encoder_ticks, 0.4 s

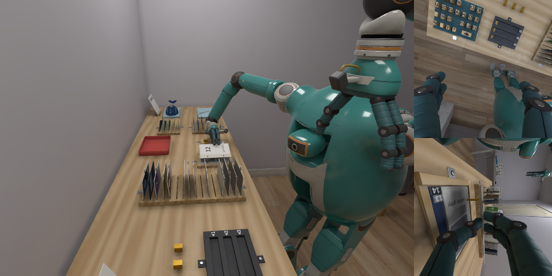R joints 65 97 -121 79 23 89 25, 294 -438 76, 24 95 -21, 4 20 98, 0, tips 0 -7 145, 12 6 146, -12 6 146. L joints 11 140 27 104 -36 94 -57, 328 292 407, 0 0 -100, 0 -100 0, 126, tips 0 75 145, 12 -74 147, -12 -74 147. Torso joints 465. Base. Camera 707 560 580, -31 -86 -40, -94 34 0
2792,3149,671,2951,2314,3061,2337,0,0,-7,145,12,6,146,-12,6,146,2178,3644,2358,3228,1637,3122,1400,126,0,75,145,12,-74,147,-12,-74,147,465,0,0,2048

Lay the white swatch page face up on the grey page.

2752,3103,674,2911,2338,3070,2307,0,0,6,138,12,-3,142,-12,-7,141,2179,3644,2358,3228,1637,3122,1400,126,0,75,145,12,-74,147,-12,-74,147,465,0,0,2048
